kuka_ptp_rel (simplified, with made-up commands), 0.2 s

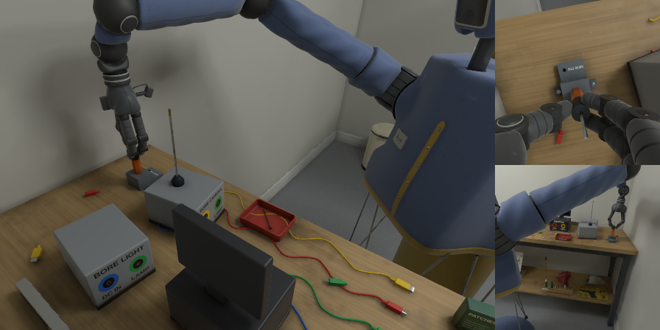R joints 120 14 -117 67 -84 36 16, 921 -90 123, -3 4 -100, -52 85 6, 11, tips 0 -17 176, 15 15 178, -15 18 178. Torso joints 468. Base. Camera 715 666 552, -13 -83 -55, -99 13 3

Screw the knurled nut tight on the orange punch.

PTP_REL {A1 -0.65, A2 1.59, A3 2.67, A4 1.72, A5 -0.17, A6 -2.78, A7 20.58}
GRIP(0.0)
SET_torso({t1 -1.0})
